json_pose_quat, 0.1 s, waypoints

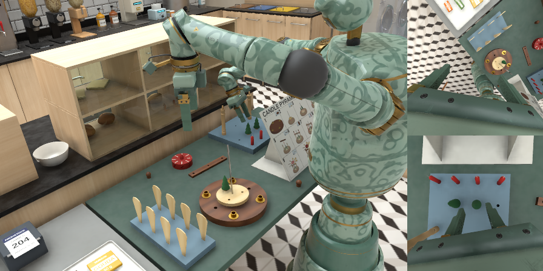R 369 -461 116, -39 16 -91, 39 92 0, 48. L 507 266 480, 0 0 -100, 0 -100 0, 110. Base. Camera 374 1057 853, 12 -87 -48, -99 -9 -7
{"right": {"position": [0.369, -0.461, 0.116], "rotation": [0.213, -0.192, -0.957, -0.042], "gripper": 0.048}, "left": {"position": [0.507, 0.266, 0.480], "rotation": [0.001, 1.000, 0.000, 0.000], "gripper": 0.110}, "base": [0.000, 0.000, 0.000]}

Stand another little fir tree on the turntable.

{"right": {"position": [0.368, -0.461, 0.111], "rotation": [0.212, -0.191, -0.958, -0.039]}, "left": {"position": [0.507, 0.266, 0.479], "rotation": [0.000, 1.000, 0.000, 0.000]}}
